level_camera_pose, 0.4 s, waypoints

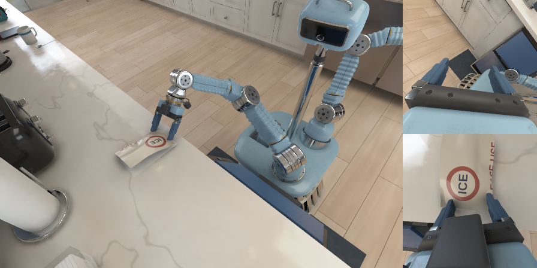R -206 660 570, -41 71 -57, -83 -4 56, 75. L 910 627 690, -27 59 -76, -95 -30 10, 94. Camera 1591, -6 76 64, 100 8 0
R449665392459571443417496556075 L728657423473559424405470510094

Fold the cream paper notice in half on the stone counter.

R448666393458571443418497556084
